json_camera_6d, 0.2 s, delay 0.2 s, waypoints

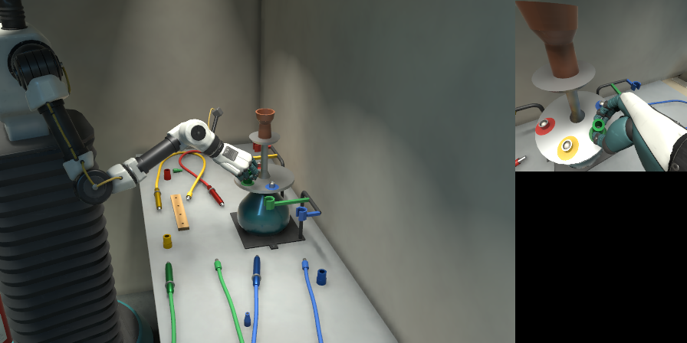R -31 5 1562, 25 54 81, 89 20 -41, 17, tips 14 30 124, 24 61 125, 6 63 126, -9 40 60, -21 39 55. Base. Camera 922, 1 -90 -44
{"arm": {"position": [-0.031, 0.005, 1.562], "rotation": [0.383, -0.819, 0.428, 0.890, 0.204, -0.407], "gripper": 0.017, "thumb": [0.014, 0.030, 0.124], "index": [0.024, 0.061, 0.125], "middle": [0.006, 0.063, 0.126], "ring": [-0.009, 0.040, 0.060], "little": [-0.021, 0.039, 0.055]}, "base": [0.000, 0.000, 0.000]}

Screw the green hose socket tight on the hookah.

{"arm": {"position": [-0.033, 0.006, 1.565], "rotation": [0.795, -0.607, 0.019, 0.344, 0.424, -0.838], "gripper": 0.003, "thumb": [0.017, 0.049, 0.117], "index": [0.022, 0.051, 0.122], "middle": [0.006, 0.051, 0.121], "ring": [-0.010, 0.041, 0.057], "little": [-0.021, 0.040, 0.052]}, "base": [0.000, 0.000, 0.000]}
